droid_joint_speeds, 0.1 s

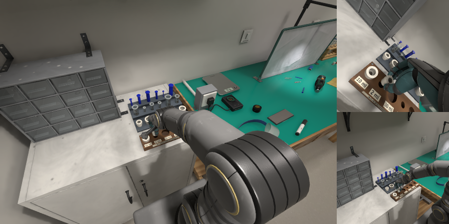R joints 4 -11 3 139 2 14 -2, 415 11 59, 0 0 -100, 100 -1 0, 20, tips 13 23 105, 20 55 105, 5 55 105. Torso joints 537. Base. Head -24 46. Camera 13 126 603, 63 -28 -72, -41 -91 0

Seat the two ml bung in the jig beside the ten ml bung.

[0.39, 0.01, 0.51, 0.04, -0.60, -0.07, 0.61, 0.95, 0.000, 0.000, 0.000, 0.000, 0.000, 0.000, 0.000, 0.000, 0.000, 0.000, 0.000, 0.000, 0.00, 0.00, 0.00]
